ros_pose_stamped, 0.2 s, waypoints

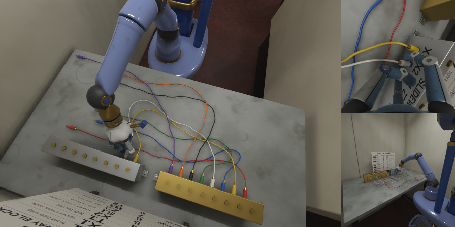R 665 28 54, 39 29 -87, 92 -12 38, 34, tips 0 28 101, 20 12 146, -20 12 146. Base. Camera 701 199 676, -34 -9 -94, -30 96 2
pose: {position: {x: 0.6653, y: 0.0285, z: 0.0544}, orientation: {x: 0.704, y: 0.663, z: 0.251, w: 0.031}}
gripper: {position: 0.0339}
thumb: {thumb_x: 0.0000, thumb_y: 0.0279, thumb_z: 0.1012}
index: {index_x: 0.0202, index_y: 0.0118, index_z: 0.1459}
middle: {middle_x: -0.0204, middle_y: 0.0118, middle_z: 0.1459}
base: {forward: 0.0000, left: 0.0000, turn_left: 0.000}

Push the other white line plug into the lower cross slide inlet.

pose: {position: {x: 0.6566, y: 0.0265, z: 0.0581}, orientation: {x: 0.705, y: 0.664, z: 0.249, w: 0.030}}
gripper: {position: 0.0351}
thumb: {thumb_x: 0.0000, thumb_y: 0.0276, thumb_z: 0.1010}
index: {index_x: 0.0212, index_y: 0.0119, index_z: 0.1466}
middle: {middle_x: -0.0207, middle_y: 0.0123, middle_z: 0.1464}
base: {forward: 0.0002, left: 0.0000, turn_left: 0.000}
